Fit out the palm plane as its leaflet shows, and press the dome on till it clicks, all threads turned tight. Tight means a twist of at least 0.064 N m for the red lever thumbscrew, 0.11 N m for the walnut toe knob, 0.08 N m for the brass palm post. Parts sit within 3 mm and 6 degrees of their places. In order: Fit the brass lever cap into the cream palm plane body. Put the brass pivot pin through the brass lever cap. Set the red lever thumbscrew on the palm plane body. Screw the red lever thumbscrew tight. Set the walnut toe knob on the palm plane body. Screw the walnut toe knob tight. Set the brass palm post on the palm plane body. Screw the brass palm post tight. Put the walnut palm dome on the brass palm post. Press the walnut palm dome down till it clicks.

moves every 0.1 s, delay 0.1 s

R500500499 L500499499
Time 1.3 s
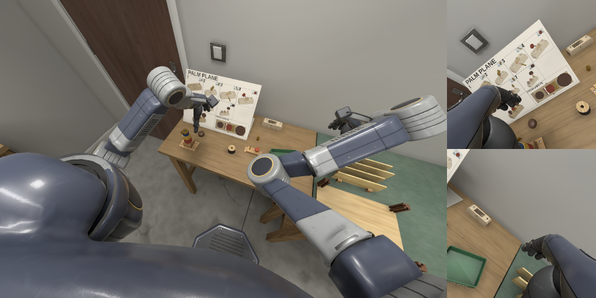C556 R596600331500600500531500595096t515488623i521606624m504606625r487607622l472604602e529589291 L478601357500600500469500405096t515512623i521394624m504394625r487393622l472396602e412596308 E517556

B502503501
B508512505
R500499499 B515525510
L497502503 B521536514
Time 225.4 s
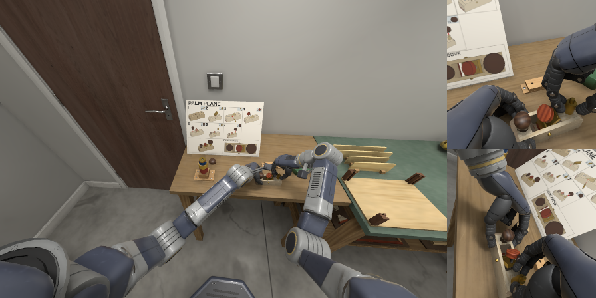C543 R563637356499600500428499570012t515532624i524559625m507560625r490540566l479539559e557620278 L544645358553585499496501400032t516477624i524431625m506431625r490457556l478458551e455623285 E506543

Rt500501500i500495500
R499499499500502500500t500498500i500495500
R499499500500513500500i500495500
R499500501500526500500t501506499i499498499m499497499e486508487 Lt501467488
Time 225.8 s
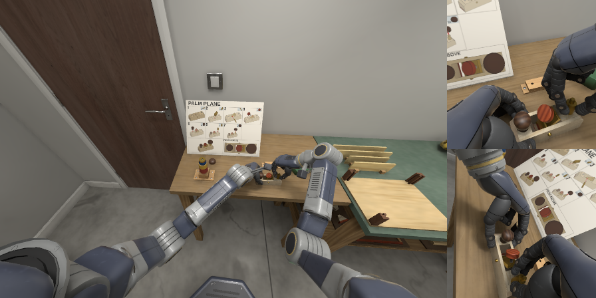C543 R563637356499600500439499579010t515532624i524552626m507562625r490540566l479539559e555621277 L544645358553585498496501400032t516477624i524431625m506431625r490457556l478458551e455623285 E506543

R498499500500532500500t502518495i498494497m499492497r500500498l500500498
R498499500500533499500t500503500i500499500m500497500r500500501l501500500
R499499501500532499500t500504499i500498500m500497499r499500500
R499499501500532500500t500513495i499495498m500491496r500500498l500500499
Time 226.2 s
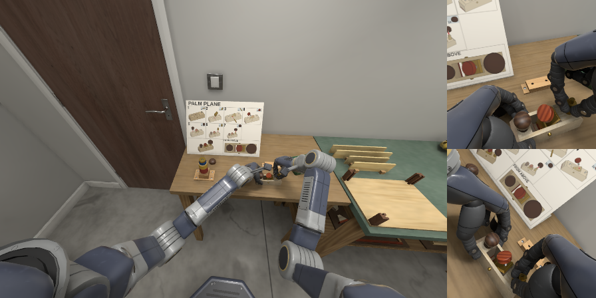C543 R563638357500600500478500598005t516535624i523550625m506561626r490540566l479539559e549625270 L544645358553585499496501400032t516477624i524431625m506430625r490457556l478458551e455623285 E506543

R499500501500533500500t501517494i498493497m499490495l500500497
R500499501500533500500r500500497
R500499501500533500500t503518493i499495498m499488495r500500497l501501497
R501499501500531500500t504519493i499495498r500500497
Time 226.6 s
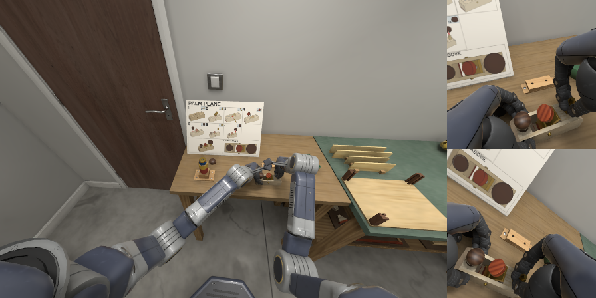C543 R563638357499600500528500596001t514537624i522546623m506561625r490540562l479539556e545626266 L544645358553585499496501400032t516477624i524431625m506431625r490457556l478458551e456623285 E506543

R501499500500519500500t503520492i499494497m499487494r500500497l501501498
Rt504522491i498493497m499485493r500500497l500500498
Rt505524490l500500498
Ri497493497m499484493r500501498l500500498
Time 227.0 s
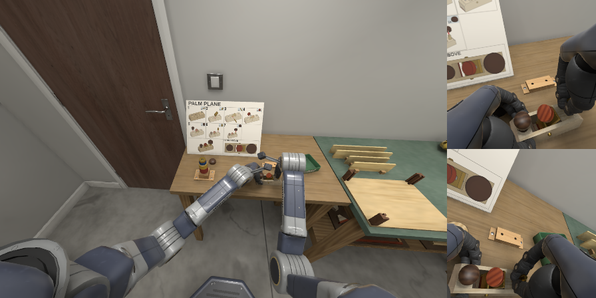C543 R563638358499600501544500590001t514537624i522544623m507561625r490540558l479540553e544626267 L544645358553585499496501400032t516477624i524431625m506431625r490457556l478458551e455623285 E506543

Rt503519493i498495498m499488495
Rt501506498i500498499m499496498r500500501l500500501
Rt500499500i502500500m500501500
Rt500498500i501503500m500502500
R501500499500497500500t500497500i501505501m500503500
R501500498500482500500t500497500i501507501m500504500
